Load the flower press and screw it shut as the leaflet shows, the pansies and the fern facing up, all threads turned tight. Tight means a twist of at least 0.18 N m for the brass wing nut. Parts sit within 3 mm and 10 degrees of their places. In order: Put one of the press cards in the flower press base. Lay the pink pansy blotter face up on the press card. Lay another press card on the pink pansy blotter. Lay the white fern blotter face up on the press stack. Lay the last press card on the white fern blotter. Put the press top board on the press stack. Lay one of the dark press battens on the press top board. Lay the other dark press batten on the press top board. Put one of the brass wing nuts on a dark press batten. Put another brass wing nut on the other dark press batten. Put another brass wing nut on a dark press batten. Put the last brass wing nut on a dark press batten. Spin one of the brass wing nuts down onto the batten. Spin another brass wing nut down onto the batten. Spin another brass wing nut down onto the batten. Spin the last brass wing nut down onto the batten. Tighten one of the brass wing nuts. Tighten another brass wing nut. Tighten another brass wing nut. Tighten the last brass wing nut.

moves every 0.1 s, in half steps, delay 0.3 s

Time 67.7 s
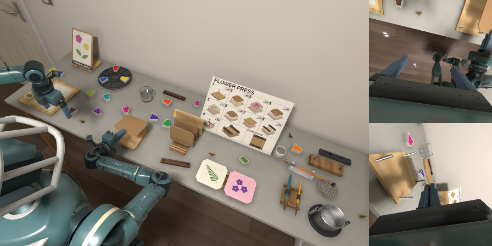C552 R433730417542526587511403523003e480718344 L370693413500600501589500455110e301635382

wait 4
R496504501
R488510505
R477518508
R470524511
R475522510
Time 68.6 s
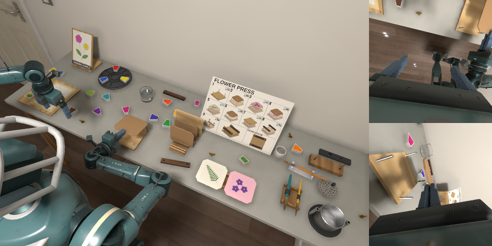C552 R432730417542526587511403523003e479718345 L370692413500600501589500455110e301635382

R483514508500498500500
R492516506
R499522504
R503536505
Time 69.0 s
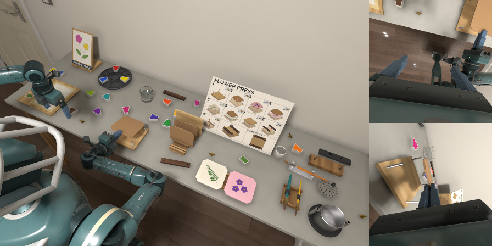C552 R427735419542526587511403523003e474720346 L370693413500600501589500455110e301635382

R504546507
R506552508
R504550507e493510494
R501540502
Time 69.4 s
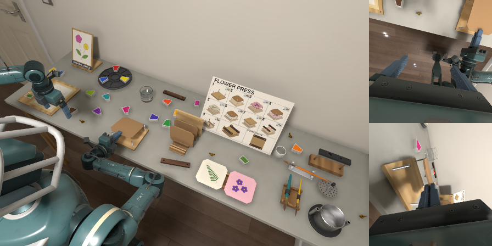C552 R427741420541526587511403524003e473723344 L370693413500600501589500455110e301635382

R499526502498500499540
R500514500498500499540
R500504500500500500538
hold
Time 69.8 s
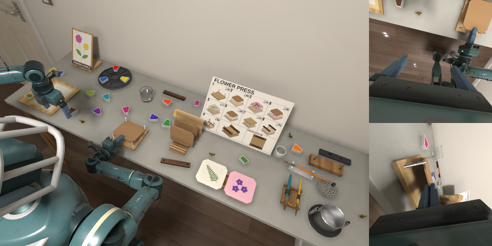C552 R427750421541526587511403524003e472725343 L370692413500600501589500455110e301635382

hold
hold
hold
hold
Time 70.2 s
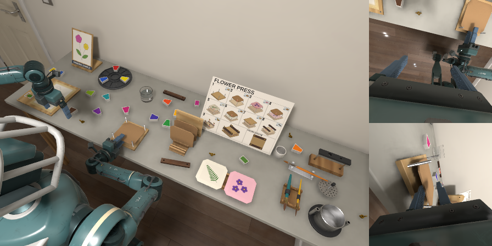C552 R427751421541526587511403524039e472725343 L370693413500600501589500455110e301635382

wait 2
R498500493
R495500488
R493500480
R495494472500500500524
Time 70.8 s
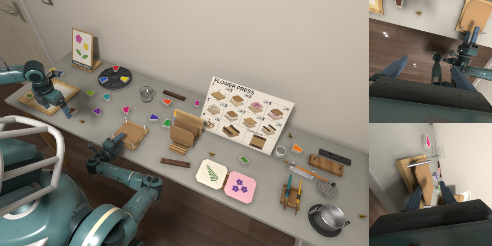C552 R427751421541526587511403524046e472725343 L370693413500600501589500455110e301635382

R510472461
R534448451
R555434442e569476483
R567434435e579472476
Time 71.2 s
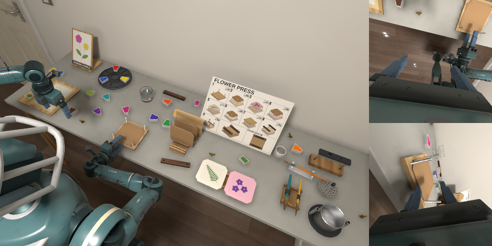C552 R427749415541526587511404524056e474726341 L370693413500600501589500455110e301635382

R574444431e580474464
R580456426e584476450
R585470423e586476436
R587486422e583478421
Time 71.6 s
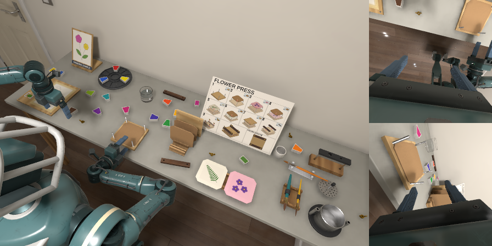C552 R440735401541527587511404524070e490721336 L370693413500600501589500455110e301635382

R576510431e569484419
R558534447e548492428
R533546470
R514546487
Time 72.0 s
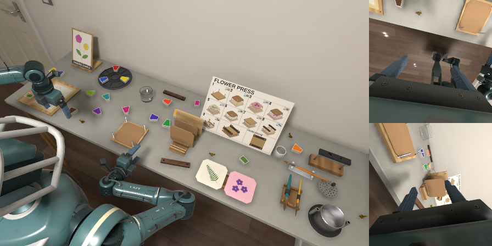C552 R457732386541526587511404524070e507716320 L370692413500600501589500455110e301635382

R503532497
hold
hold
hold
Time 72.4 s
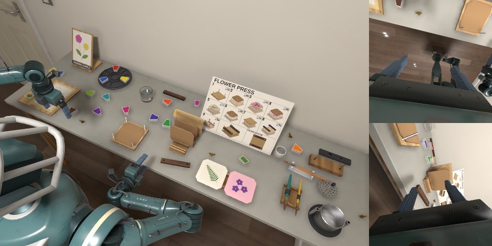C552 R461741382541526587511403524070e510717313 L370693413500600501589500455110e301635382

hold
B500497500
B499492500
R502500501 B498487500
B498484500
B498480500
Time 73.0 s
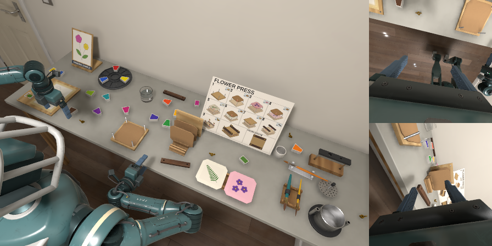C552 R461741381541526587511404524070e511717312 L370693413501600501589500455110e302635381

B498477500
B497474500
B497471500
B496467500
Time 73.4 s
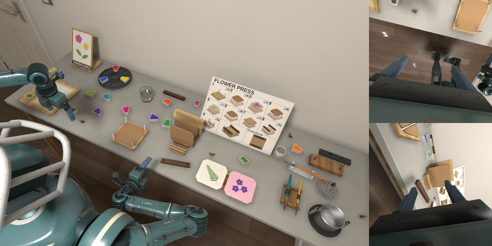C552 R468741377541526587511404524070e518717308 L376693409501600501589500455110e309635377

B496465500
B496464500
B496462500
B496462500
